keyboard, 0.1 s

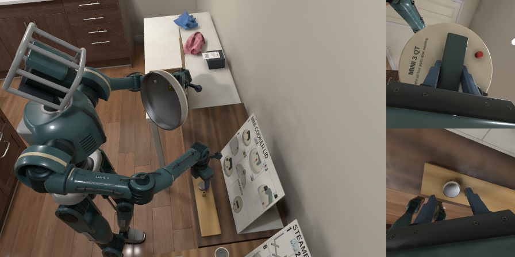R -16 1135 764, 1 100 -1, 61 -2 -79, 62. L -119 785 940, -18 -27 -95, 3 -96 27, 40. Base. Camera 1196, -3 72 69, 100 5 0

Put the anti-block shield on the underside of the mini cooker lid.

R> d1 f3 s1 L> x40
